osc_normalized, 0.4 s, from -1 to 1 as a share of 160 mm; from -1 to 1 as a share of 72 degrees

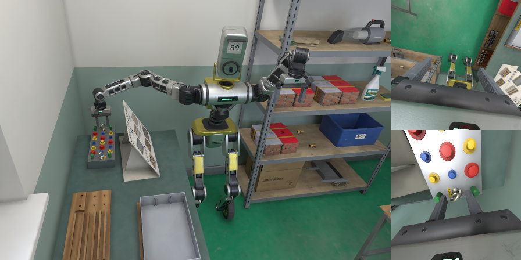R -102 -706 95, 0 0 -100, 3 -100 0, 44. L 437 160 518, 0 0 -100, 0 -100 0, 110. Base. Camera 1486 -526 1109, -81 21 -56, 20 98 7

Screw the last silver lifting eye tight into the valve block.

[0.002, 0.000, 0.000, 0.001, -0.001, 0.649, 0.21, 0.000, 0.000, 0.000, 0.000, 0.000, 0.000, -1.00, 0.000, 0.000, 0.000]
